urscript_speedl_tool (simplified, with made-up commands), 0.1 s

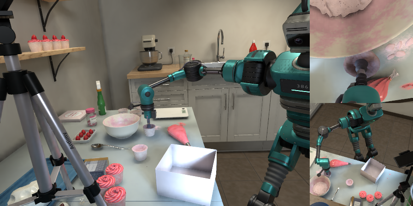R -59 435 986, 0 100 0, 12 0 99, 0. Camera 477, -2 30 95, 100 7 0

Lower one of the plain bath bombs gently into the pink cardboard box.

speedl(in_tool([-0.002, -0.001, 0.005, 0.00, 0.00, 0.00]), a=5)
rq_move(255)
